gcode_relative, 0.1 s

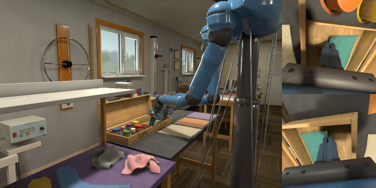R 423 -348 37, 36 -13 -92, -86 33 -38, 2. L 495 -159 36, 36 -14 -92, 86 -33 38, 2. Base. Camera 236 1239 441, 23 -97 -12, -97 -23 -1

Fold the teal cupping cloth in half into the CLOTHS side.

T1 G91 G1 X-2.1 Y0.4 Z-2.7 A0.1 B0.5 C0.1 S0.0
T2 G91 G1 X-2.0 Y1.3 Z-2.3 A0.0 B0.0 C0.0 S0.9
